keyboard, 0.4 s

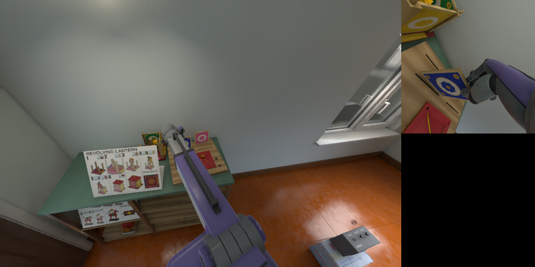R -133 676 745, 48 86 15, -30 -1 96, 0, tips 15 39 122, 24 55 121, 7 54 123, -9 30 73, -17 31 64. Base. Camera 860, 0 65 76, 100 0 0

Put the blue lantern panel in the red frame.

> r9 q1 x1 ring 0 0 -1
